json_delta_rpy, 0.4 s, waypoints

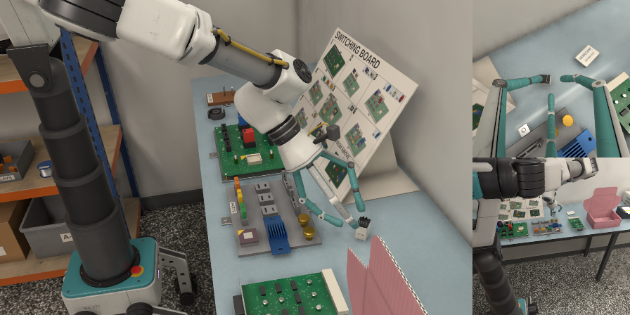R 635 -453 42, 51 -32 -80, -80 -52 -30, 44, tips 0 -29 199, 25 15 200, -24 14 200. Base. Camera 389 -1090 616, 5 84 -53, 99 -12 -9

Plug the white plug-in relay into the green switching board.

{"arm": {"position": {"x": 10.2, "y": 11.6, "z": -9.8}, "rotation": {"roll": -0.3, "pitch": -0.3, "yaw": -3.5}, "index": {"index_x": 0.1, "index_y": -0.7, "index_z": 0.5}, "middle": {"middle_x": 0.2, "middle_y": -0.2, "middle_z": -0.1}}, "base": {"forward": 0.0, "left": -0.1, "turn_left": 0.0}}
